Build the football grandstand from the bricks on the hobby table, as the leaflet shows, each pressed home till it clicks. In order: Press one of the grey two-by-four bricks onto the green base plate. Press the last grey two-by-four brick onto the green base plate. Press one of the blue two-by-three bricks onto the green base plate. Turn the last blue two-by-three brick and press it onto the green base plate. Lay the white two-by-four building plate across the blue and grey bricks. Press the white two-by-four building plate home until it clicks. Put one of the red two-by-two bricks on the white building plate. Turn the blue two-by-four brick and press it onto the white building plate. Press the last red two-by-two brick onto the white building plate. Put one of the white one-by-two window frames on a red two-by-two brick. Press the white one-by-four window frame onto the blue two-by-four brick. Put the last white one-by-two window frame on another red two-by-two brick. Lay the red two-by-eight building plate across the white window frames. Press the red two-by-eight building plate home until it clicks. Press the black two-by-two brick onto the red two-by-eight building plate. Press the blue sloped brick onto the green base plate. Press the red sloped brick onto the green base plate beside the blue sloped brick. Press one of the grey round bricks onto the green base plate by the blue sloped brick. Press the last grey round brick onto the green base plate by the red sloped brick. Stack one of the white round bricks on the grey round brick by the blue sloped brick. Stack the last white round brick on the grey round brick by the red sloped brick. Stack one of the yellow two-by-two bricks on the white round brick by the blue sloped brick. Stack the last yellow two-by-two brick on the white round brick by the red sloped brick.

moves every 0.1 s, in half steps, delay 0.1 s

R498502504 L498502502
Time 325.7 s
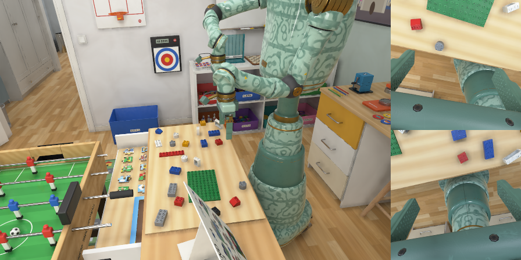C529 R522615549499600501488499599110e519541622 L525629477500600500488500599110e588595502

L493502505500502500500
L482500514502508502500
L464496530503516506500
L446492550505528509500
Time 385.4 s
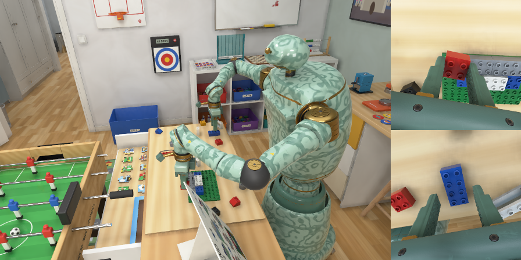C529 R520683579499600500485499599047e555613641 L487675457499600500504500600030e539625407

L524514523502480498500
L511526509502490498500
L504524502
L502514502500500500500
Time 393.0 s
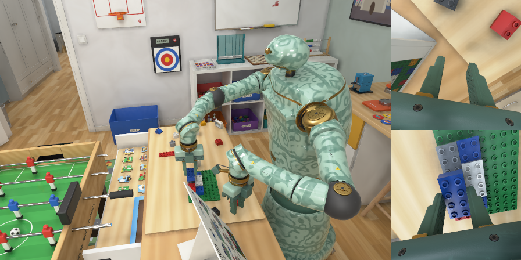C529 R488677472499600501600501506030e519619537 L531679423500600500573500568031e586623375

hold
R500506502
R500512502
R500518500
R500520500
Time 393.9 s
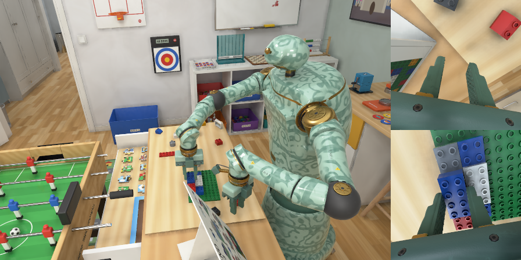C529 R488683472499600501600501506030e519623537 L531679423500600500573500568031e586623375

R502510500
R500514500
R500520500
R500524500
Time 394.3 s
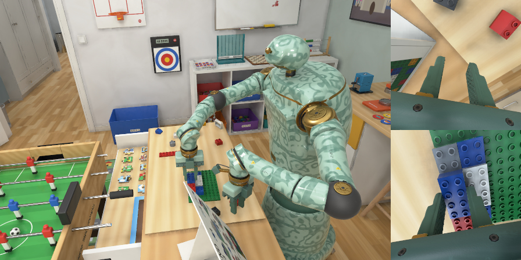C529 R488684472499600501600501506030e520624536 L531678423500600500573500568031e586623375

hold
hold
R500510502
R500502502500500500510e500510504
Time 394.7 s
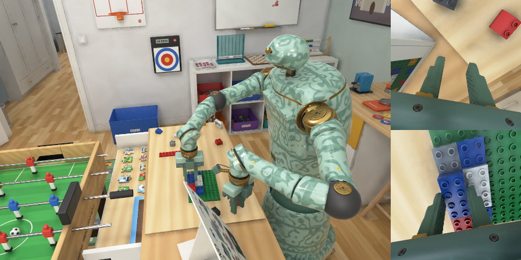C529 R488685472499600501600501506030e520624537 L531679423500600500573500568031e585623375

R500500502500500500508e502508502
hold
hold
R502496500
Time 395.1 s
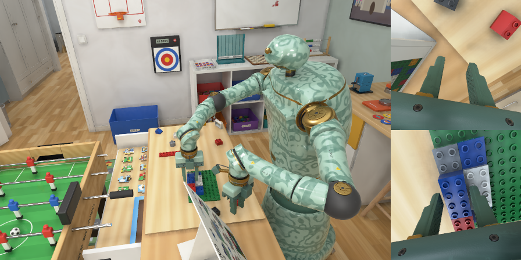C529 R488685472499600501600501506038e520625537 L531679423500600500573500568031e586623375

R502482502
R505464509
R513446528500498500500
R522440551500494500509
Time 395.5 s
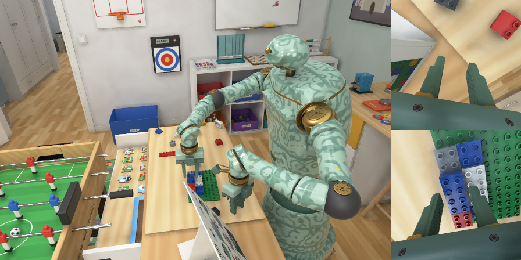C529 R489678475499600501600501507038e517621542 L531679423500600501573500568031e586623375

R533458578500492500500
R545482602500490498500
R549496612500488498500
R551500617502488498500e496510622
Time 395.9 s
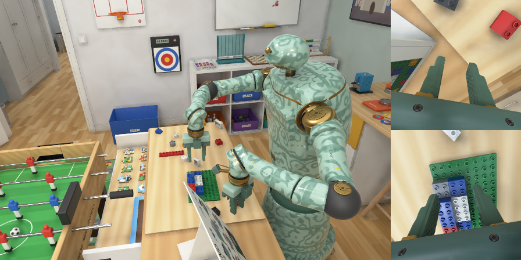C529 R497672495498600500599502514047e512619566 L531679423500600501573500568031e586623375

R553500617502488498500e506510620
R553500617502488498500e517504617
R553500617502488498500e527500616
R553500615502488498500e535500615
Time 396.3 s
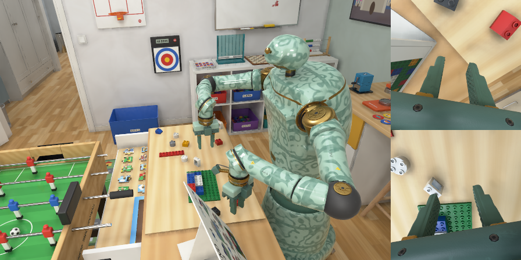C529 R507672517498600500597502522047e513620586 L530679423500600501573500568031e586623375

R553506615502488498500
R551514615502488498500
R548532608502490498500
R542548593502490500500
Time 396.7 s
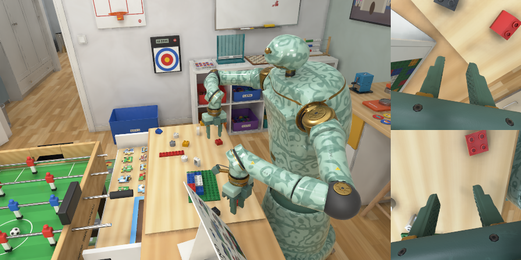C529 R518674542498600500595501531047e523620611 L531679423500600501573500568031e586623375

R530544568
R519530542500496498500
R510516519
hold
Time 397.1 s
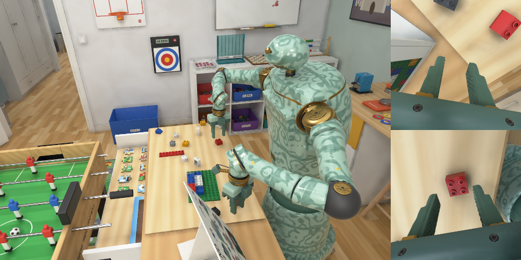C529 R524683555499600500594501535047e536623626 L531679423500600500573500568031e586623375

hold
hold
R500512500
R500524500
R502532500
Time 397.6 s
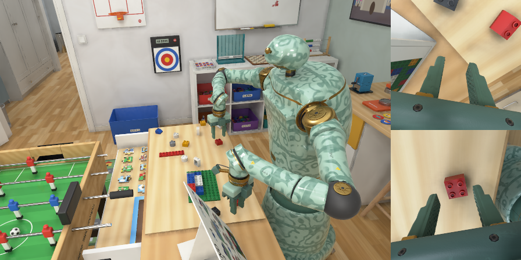C529 R524684555499600501594501535047e536623626 L531679423500600500573500568031e586623375

R500534500
R500524500
R500510500
hold
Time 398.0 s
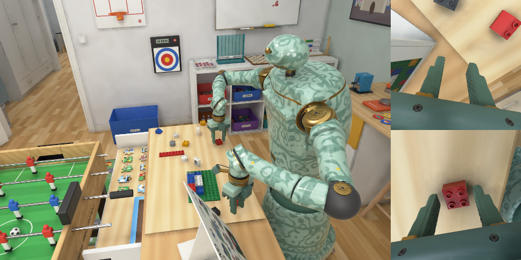C529 R524691555499600501594500535047e536627626 L531679423500600500573500568031e586623375

hold
R502500500500500500460
R502500500500500500460
R502500500500500500463
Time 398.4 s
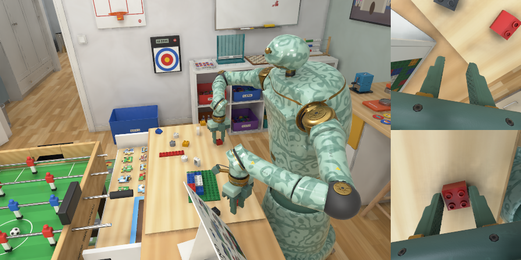C529 R524691555499600501594501535030e536627626 L531679423500600500573500568031e586623375

hold
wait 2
R497482494
R492460483500502500500
R481436459500506500500
